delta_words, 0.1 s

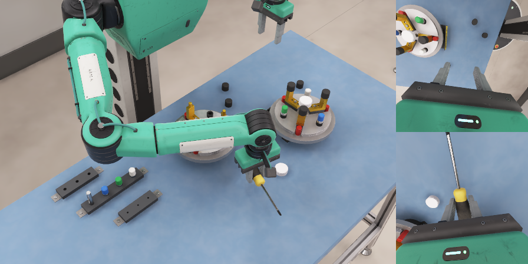R 154 1061 783, 5 100 6, -91 7 -42, 31. L 210 870 1163, 0 100 -1, -66 0 75, 56. Base. Camera 1116, 0 75 66, 100 0 0

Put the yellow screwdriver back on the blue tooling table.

R down 19 near 14 tipnear 3 ccw 6 tipleft 2 close 30 L right 0 B500500500
